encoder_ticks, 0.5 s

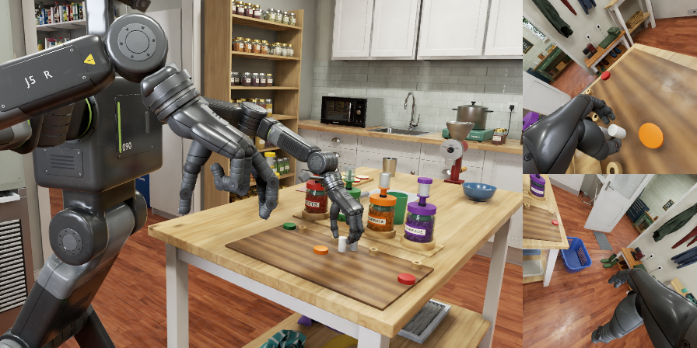R joints 71 81 -48 115 86 -76 18, 416 -364 315, 0 0 -100, 97 26 0, 91, tips 15 -6 124, 24 100 125, 6 100 125, -10 41 66, -21 39 60. L joints 75 56 -97 82 89 -33 -8, 543 296 52, 0 0 -100, -84 54 0, 34, tips 15 -22 124, 24 -72 125, 6 -71 126, -10 -40 66, -21 -39 60. Torso joints 385. Base. Camera 596 -880 480, -24 95 -21, 97 25 3
2852,2975,1499,3357,3023,1179,2256,91,15,-6,124,24,100,125,6,100,125,-10,41,66,-21,39,60,2906,2681,944,2984,3065,1668,1956,34,15,-22,124,24,-72,125,6,-71,126,-10,-40,66,-21,-39,60,385,0,0,2048

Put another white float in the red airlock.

2852,2975,1499,3357,3023,1179,2256,91,15,-6,125,24,100,125,6,100,125,-10,41,66,-21,39,60,2907,2681,944,2985,3064,1668,1957,20,15,-30,124,24,-62,126,6,-61,126,-10,-40,66,-21,-39,60,385,0,0,2048
